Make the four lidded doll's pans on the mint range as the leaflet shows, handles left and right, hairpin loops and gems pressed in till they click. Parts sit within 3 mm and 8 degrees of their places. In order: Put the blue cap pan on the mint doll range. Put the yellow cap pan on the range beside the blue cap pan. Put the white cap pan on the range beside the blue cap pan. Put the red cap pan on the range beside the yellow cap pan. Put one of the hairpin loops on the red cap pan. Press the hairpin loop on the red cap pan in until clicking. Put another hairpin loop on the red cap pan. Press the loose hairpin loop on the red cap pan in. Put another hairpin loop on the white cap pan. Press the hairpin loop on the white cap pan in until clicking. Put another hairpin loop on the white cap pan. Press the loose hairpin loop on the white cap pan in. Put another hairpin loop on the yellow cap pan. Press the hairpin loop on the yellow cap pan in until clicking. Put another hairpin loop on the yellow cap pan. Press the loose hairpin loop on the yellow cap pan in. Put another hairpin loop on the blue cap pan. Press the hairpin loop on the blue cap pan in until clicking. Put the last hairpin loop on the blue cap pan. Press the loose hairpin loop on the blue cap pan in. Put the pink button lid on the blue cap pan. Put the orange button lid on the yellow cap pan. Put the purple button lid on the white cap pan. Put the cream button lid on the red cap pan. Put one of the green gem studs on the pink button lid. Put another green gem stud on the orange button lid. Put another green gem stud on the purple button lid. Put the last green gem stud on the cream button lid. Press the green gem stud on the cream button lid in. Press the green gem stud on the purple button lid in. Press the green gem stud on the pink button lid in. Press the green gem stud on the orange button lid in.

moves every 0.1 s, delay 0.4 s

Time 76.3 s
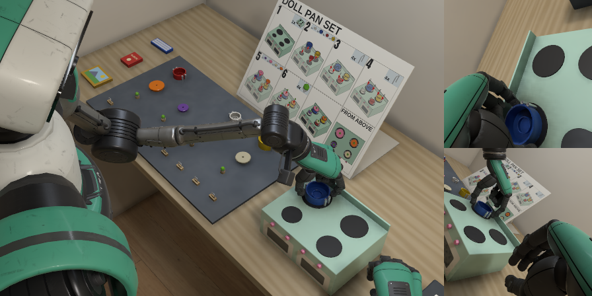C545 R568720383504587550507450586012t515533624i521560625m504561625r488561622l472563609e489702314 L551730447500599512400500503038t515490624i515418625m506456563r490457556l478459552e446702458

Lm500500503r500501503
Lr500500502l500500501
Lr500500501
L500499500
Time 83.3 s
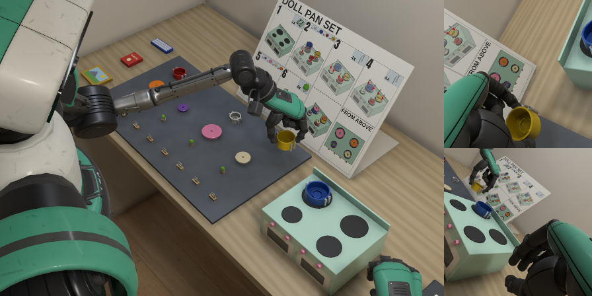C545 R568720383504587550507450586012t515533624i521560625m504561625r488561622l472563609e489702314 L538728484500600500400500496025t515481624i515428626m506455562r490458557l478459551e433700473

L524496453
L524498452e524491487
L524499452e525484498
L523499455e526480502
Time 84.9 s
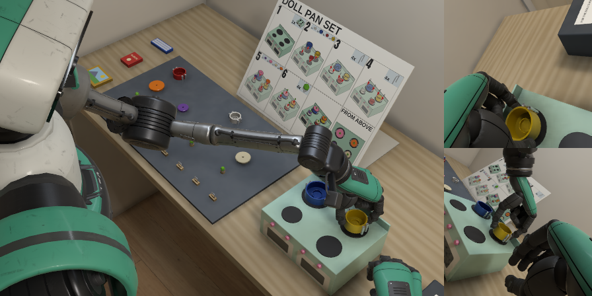C545 R568720383504587550507450586012t515533624i521560625m504561625r488561622l472563609e489702314 L568728427500600500400500495025t515481624i515428626m506455562r490457556l478458551e464690455

L501503501500499500500t500493499i501507498
L500502500t500498500i500502500
L500500500t500501500i500499500
Lt500501500i500499500
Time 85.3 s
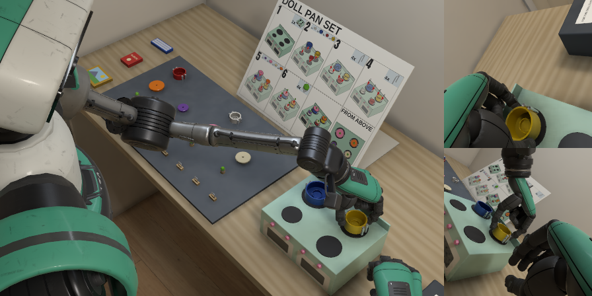C545 R568720383504587550507450586012t515533624i521560625m504561625r488561622l472563609e489702314 L568729428501600500400501494025t515481624i515428626m506455562r490457556l478458551e464691455

Lt500502500i500498500
Lt500503500i500498500
Lt500506500i500493500m500501502r500501501l500501501
Lt500504500m500501506r500500503
Lt501501500i500496500m500500507r500501505l501502505
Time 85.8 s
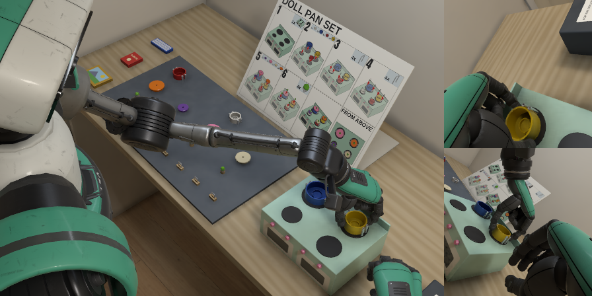C545 R568720383504587550507450586012t515533624i521560625m504561625r488561622l472563609e489702314 L568730428501600500400501494028t515483624i515426626m506455562r490457556l478458551e464691455

Lm500500506r500503505l501501504
Lm500500506r500502506l501501506
hold
Lm500500503r500499503l500501504
Lr500500502l500500502
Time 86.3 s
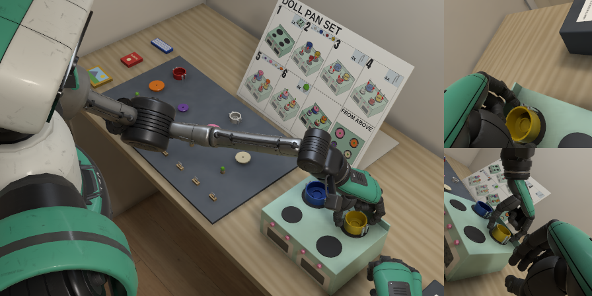C545 R568720383504587550507450586012t515533624i521560625m504561625r488561622l472563609e489702314 L568730428501600500400501494035t515488625i515419626m506456567r490457559l478459552e464691455

Ll500500501
L500498500
L500493500
L500486500
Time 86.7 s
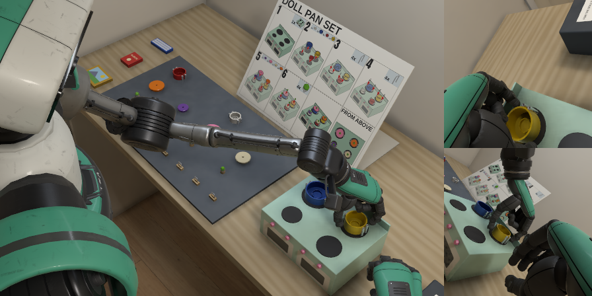C545 R568720383504587550507450586012t515533624i521560625m504561625r488561622l472563609e489702314 L568730428501600500400501494034t515487624i515419626m506456574r490459565l479461559e464691455

L498479503
L495476507500499500500t500497500i500502500
L490483516t500498500e494497516
L484493527500498500500t500493499i500506499m500500499r500500499l500500499e486499524
L478499537500498501500t499500500i500501500m500500501r500500501l501500500e478503528
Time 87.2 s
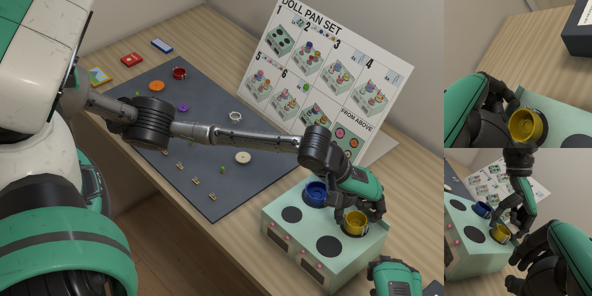C545 R568720383504587550507450586012t515533624i521560625m504561625r488561622l472563609e489702314 L568727428501600500400501494034t515487624i515419626m506456574r490460566l479461559e464690455

L474500544499498501500t500495499i500505499m500501500r500500499l500500499e473505529
L472500547499497500500t500501500i499500500m500500501r500500501l500500501e469504529
L472500547500497500500
L472501547500497501500i500499500
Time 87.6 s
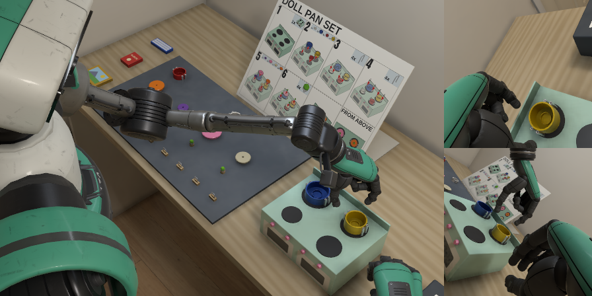C545 R568720383504587550507450586012t515533624i521560625m504561625r488561622l472563609e489701314 L564720434501600501400501492030t516484624i515422626m506456574r490460566l478461559e461690462

L472503547500497501500
L472506547
L472509547500498500500
L473511546500497500500
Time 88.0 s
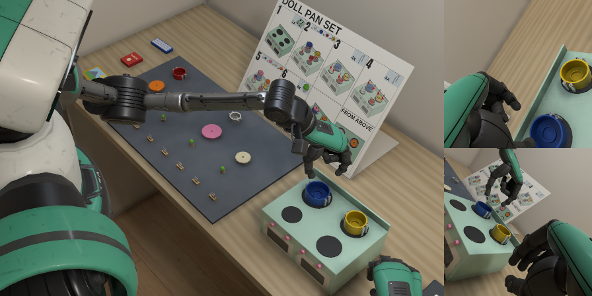C545 R568720383504587550507450586012t515533624i521560625m504561625r488561622l472563609e489702314 L552720454501600500401501488027t515482624i515424625m506456574r490460566l478461560e448691475

L473514545500497501500
L473516545500497501500
L473516545500497500500
L472516545500497500500
